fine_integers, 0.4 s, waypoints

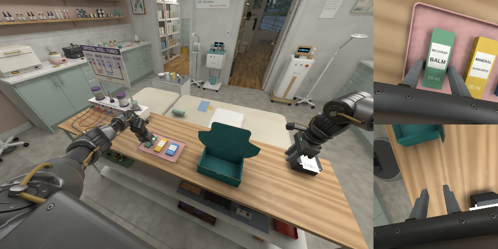R 643 -247 235, 0 18 -98, 100 0 0, 30. L 605 530 21, 25 0 -97, 0 -100 0, 51. Base. Camera 127 34 734, 70 30 -65, 40 -92 0
64258,-24708,23545,-21254,-21297,-1846,2995,60459,52955,2130,-31144,-61,-4031,5071,0,0,0

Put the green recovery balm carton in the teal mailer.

64301,-24680,23535,-21252,-21294,-1840,2995,60541,52863,2895,-31186,-80,-4128,3602,0,0,-2
